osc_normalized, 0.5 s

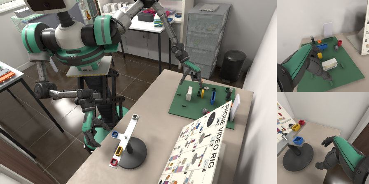R 486 197 83, 21 54 -82, 93 -36 0, 72, tips 15 3 124, 24 90 126, 6 91 125, -10 40 66, -21 39 60. L 160 654 104, 47 -14 -87, -29 -96 0, 69, tips 15 12 123, 15 -101 125, 6 -43 77, -10 -40 66, -21 -39 59. Base. Camera 869 475 721, -72 -14 -68, -7 99 -12

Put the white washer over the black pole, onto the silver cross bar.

[0.000, 0.000, 0.000, 0.000, 0.000, 0.000, -0.50, 0.000, 0.000, 0.000, 0.000, 0.000, 0.000, 0.000, 0.000, 0.000, 0.000, 0.000, 0.000, 0.000, 0.000, 0.000, -0.043, 0.053, 0.152, 0.043, 0.047, -0.188, 0.01, 0.000, -0.092, 0.008, 0.001, 0.127, -0.031, -0.001, -0.001, -0.007, 0.000, 0.000, 0.000, 0.000, 0.000, 0.000, 0.000, 0.000, 0.000]
